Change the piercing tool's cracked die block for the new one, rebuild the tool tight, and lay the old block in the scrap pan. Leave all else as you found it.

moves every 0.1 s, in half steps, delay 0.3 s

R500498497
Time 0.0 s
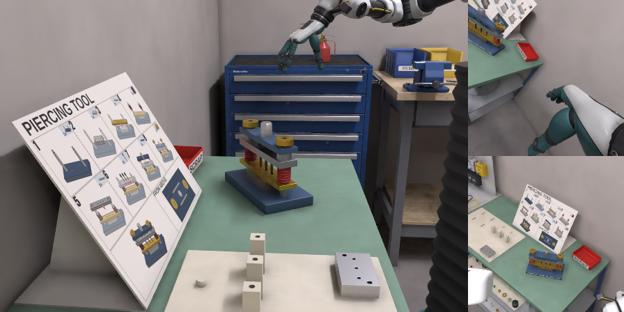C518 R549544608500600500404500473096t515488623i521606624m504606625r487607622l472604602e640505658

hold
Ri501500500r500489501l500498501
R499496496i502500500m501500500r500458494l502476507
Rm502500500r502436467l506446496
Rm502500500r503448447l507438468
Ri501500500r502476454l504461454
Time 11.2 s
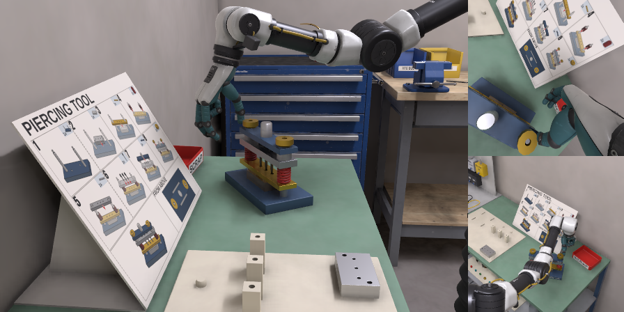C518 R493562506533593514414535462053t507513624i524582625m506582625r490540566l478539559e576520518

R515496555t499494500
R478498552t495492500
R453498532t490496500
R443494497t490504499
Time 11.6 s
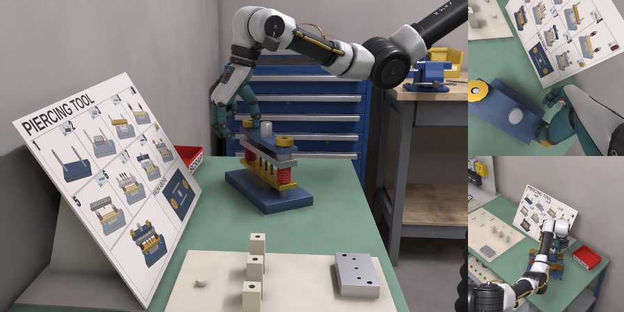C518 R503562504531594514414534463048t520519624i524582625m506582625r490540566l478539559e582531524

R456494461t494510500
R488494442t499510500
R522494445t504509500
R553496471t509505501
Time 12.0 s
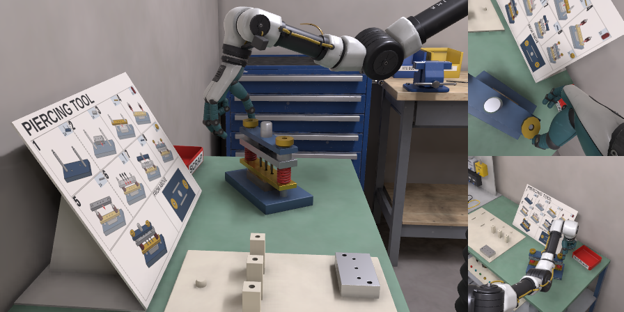C518 R496563512532594514414535463063t512504624i524582625m506582625r490540566l478539559e578524523

R562498503t511499501
R548498540t508494501
R517500557t503489501
R480498554t498489501
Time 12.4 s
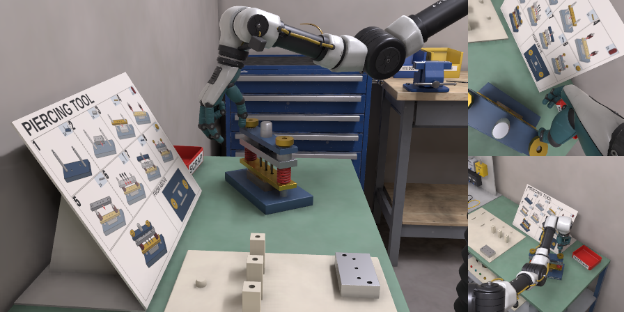C518 R497562502532594514414535462046t510521623i524582625m506582625r490540566l478539559e579525518

R453498532t492493500
R442494498t490502500
R455496463t492510500
R486496440t498512500
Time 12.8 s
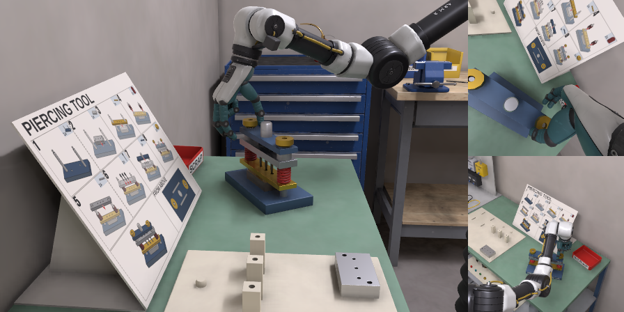C518 R502563510532594514414535463059t525507624i524582625m506582625r490540566l478539559e582530527

R520494444t504511500
R551494466t510507501
R564496502t512500502
R549498539t508495501
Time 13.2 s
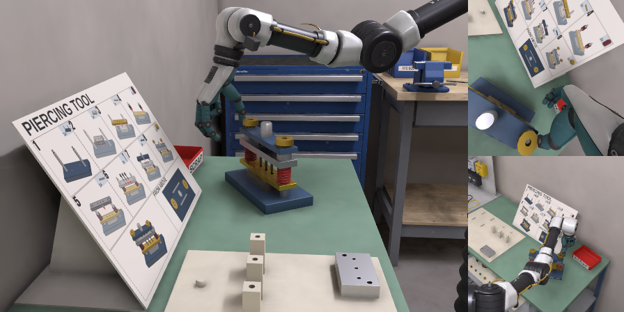C518 R493563507532594514414535463057t505509623i524582625m506582625r490540566l478539559e576520519

R518498558t503491501
R480498554t498491501
R453496532t492494500
R441494497t491502500
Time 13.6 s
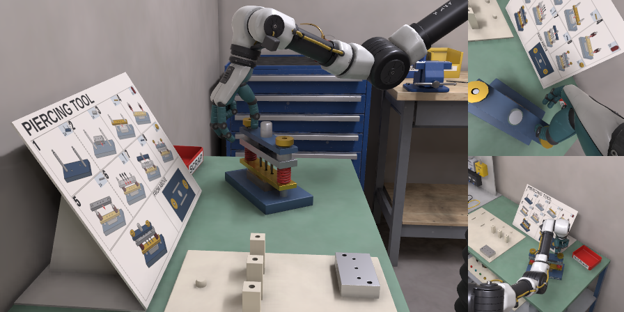C518 R502562504531594514414534463046t520521624i524582625m506582625r490540566l478539559e582531524

R455494463t493510500
R486494440t499512500
R520494444t504511500
R551496466t510507501
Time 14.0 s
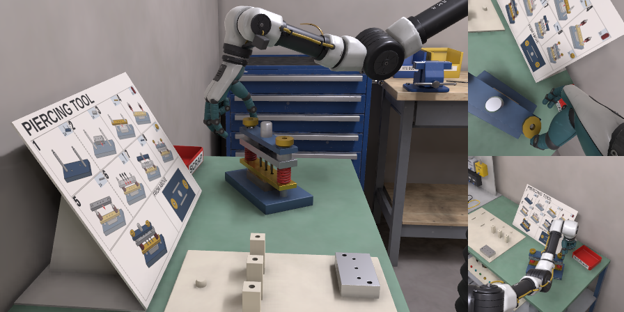C518 R496562512532594514414535463065t514502624i524582625m506582625r490540566l478539559e578524524

R562496503t511499501
R548496540t508495501
R526498553t503491501
R512498538t498491501
